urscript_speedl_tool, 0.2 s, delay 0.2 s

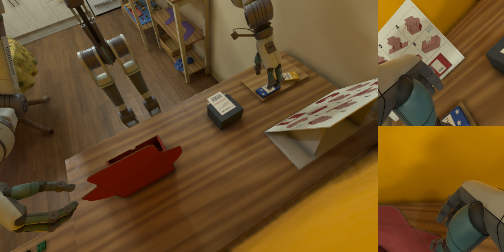R -394 470 74, 63 70 33, 46 1 -89, 34, tips 21 31 153, 30 85 154, 5 85 155. L 270 565 566, 14 99 6, -39 0 92, 74, tips 21 -11 153, 30 -105 155, 5 -105 155. Base. Camera 688, -10 85 52, 99 11 0

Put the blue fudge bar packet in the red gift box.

speedl(in_tool([0.000, 0.000, 0.000, 0.00, 0.00, 0.00]), a=5) # right
rq_move(183) # right
set_thumb([0.000, 0.000, 0.000]) # right
set_index([0.000, 0.000, 0.000]) # right
set_middle([0.000, 0.000, 0.000]) # right
speedl(in_tool([-0.020, 0.003, 0.074, -0.02, 0.00, -0.05]), a=5) # left
rq_move(96) # left
set_thumb([0.000, 0.000, 0.000]) # left
set_index([0.000, 0.000, 0.000]) # left
set_middle([0.000, 0.000, 0.000]) # left
set_base([0.000, 0.000, 0.00])
